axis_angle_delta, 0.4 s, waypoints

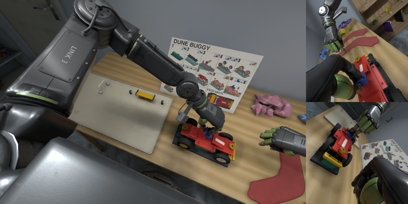R 405 -308 107, 23 21 -95, 19 95 26, 0, tips 21 44 80, 17 48 125, 6 43 75, -10 40 66, -22 39 60. L 365 -91 136, -1 -11 -99, 5 99 -11, 1, tips 15 -39 124, 23 -54 125, 6 -55 125, -10 -42 56, -22 -41 51. Base. Head 22 55. Camera 90 25 625, 53 22 -82, 38 -93 0

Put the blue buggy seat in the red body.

right rotation: -1.00 0.05 -0.01 0.1; thumb: 0.0 -0.1 -0.1; index: 0.0 0.0 0.0; middle: 0.0 0.0 0.0; ring: 0.0 0.0 0.0; little: 0.0 0.0 0.0
left position: -0.2 0.2 -0.1; gripper: 0.0; thumb: 0.1 -1.0 -0.3; index: 0.0 0.5 -0.2; middle: -0.1 0.5 -0.2; ring: -0.1 0.0 0.0; little: 0.1 0.1 0.1
base: 0.0 -0.1 0.0
head: -0.7 -0.2
